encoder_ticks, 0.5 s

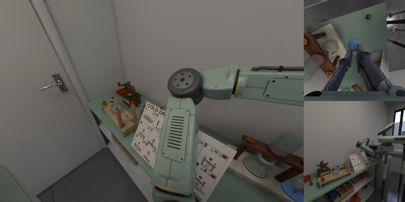R joints -18 117 65 110 -125 -101 -159, 489 -282 1041, -1 0 -100, -84 54 0, 9. Torso joints 600. Base. Camera 235 39 1346, 73 36 -57, 44 -90 0
1841,3385,2788,3302,622,902,239,9,600,0,0,2048

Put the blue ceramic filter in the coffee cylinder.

1891,3448,2823,3023,630,807,252,0,600,0,0,2048
